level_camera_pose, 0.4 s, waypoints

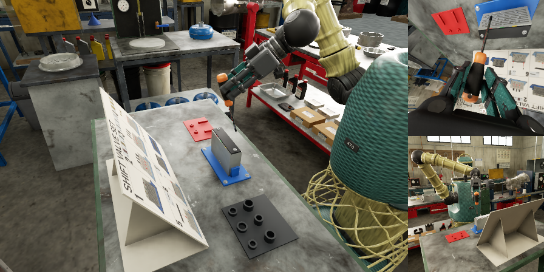R 77 297 649, -70 71 6, -7 1 -100, 32. Camera 554, 0 59 81, 100 -1 0
R519574412430571506493501400032

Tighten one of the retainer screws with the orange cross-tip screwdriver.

R525569393426551457551500414000
